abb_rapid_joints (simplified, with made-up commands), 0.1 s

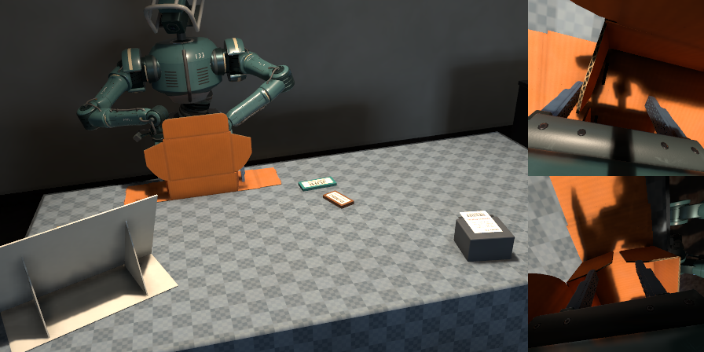R joints 69 31 -74 94 74 -96 150, 472 -125 90, -3 1 -100, -100 2 3, 60. L joints 86 26 -112 96 -109 64 -104, 484 95 16, 21 0 -98, -1 -100 0, 99. Torso joints 341. Base. Camera 2188 -45 853, -89 14 -44, 19 98 -6
T_ROB_R: MoveAbsJ [69.2,31.2,-73.8,93.7,74.3,-96.5,150.4], v10, fine, tool0;
T_ROB_R: g_MoveTo 60.4;
T_ROB_L: MoveAbsJ [86.2,26.3,-111.7,95.6,-108.5,63.7,-104.4], v10, fine, tool0;
T_ROB_L: g_MoveTo 99.5;
Set_torso [340.6];
Set_base [0.0,0.0,0.0];

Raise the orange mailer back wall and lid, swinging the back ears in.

T_ROB_R: MoveAbsJ [68.7,31.1,-74.3,93.3,73.2,-95.5,150.1], v50, fine, tool0;
T_ROB_R: g_MoveTo 60.8;
T_ROB_L: MoveAbsJ [85.2,25.5,-112.4,94.2,-109.0,63.4,-104.4], v80, fine, tool0;
T_ROB_L: g_MoveTo 100.0;
Set_torso [339.4];
